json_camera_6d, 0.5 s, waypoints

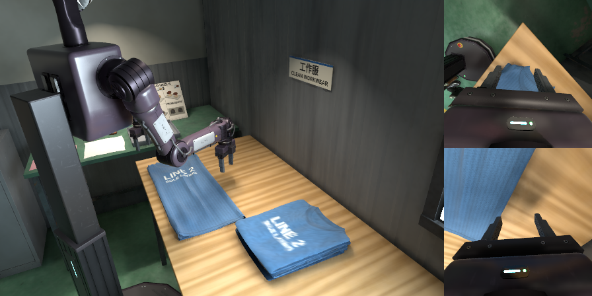R 22 84 1460, 7 90 44, 52 -41 75, 70. L -437 -11 1725, 7 89 44, 51 -41 76, 70. Base. Camera 842, -6 -90 -44
{"right": {"position": [0.022, 0.084, 1.460], "rotation": [-0.853, -0.175, 0.491, 0.517, -0.409, 0.752], "gripper": 0.070}, "left": {"position": [-0.437, -0.011, 1.725], "rotation": [-0.858, -0.175, 0.483, 0.509, -0.412, 0.756], "gripper": 0.070}, "base": [0.000, 0.000, 0.000]}

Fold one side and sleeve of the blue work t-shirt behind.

{"right": {"position": [0.023, 0.085, 1.460], "rotation": [-0.853, -0.176, 0.491, 0.517, -0.409, 0.752], "gripper": 0.070}, "left": {"position": [-0.436, -0.011, 1.725], "rotation": [-0.858, -0.175, 0.482, 0.509, -0.412, 0.756], "gripper": 0.070}, "base": [0.001, -0.042, 0.169]}
